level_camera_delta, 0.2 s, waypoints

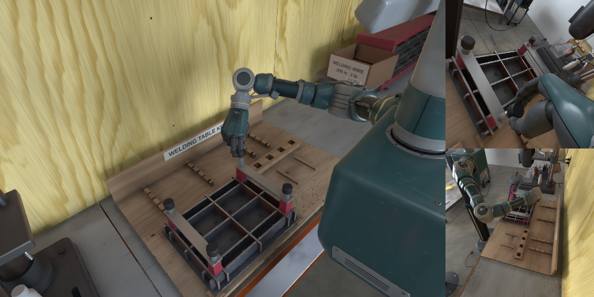R 23 558 694, 0 100 -1, -32 -1 -95, 23, tips 15 27 124, 23 65 125, 6 65 125, -10 43 56, -22 41 51. Base. Camera 749, -4 62 79, 100 6 0

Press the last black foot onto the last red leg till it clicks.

R500500501500500500485t500511497i499493498m500495498r500500500l501499501 B500500500
